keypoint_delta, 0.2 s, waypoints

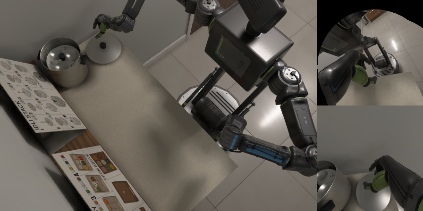R -277 1177 863, -59 79 -17, -29 -1 96, 27, tips 15 17 124, 16 73 125, 6 43 73, -10 40 65, -21 39 59. L 325 1102 328, -2 100 -1, -55 -2 -83, 29, tips 15 -16 124, 15 -77 126, 6 -43 74, -10 -40 66, -22 -39 59. Base. Camera 1349, 2 93 37, 100 -2 0

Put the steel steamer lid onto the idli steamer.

R516556511497497495495497510t500496500i500506500m500500501r499499501l500500501 L500500500503500504498500497t500500500i500500500m500500500r500500500l500499500 B500500500
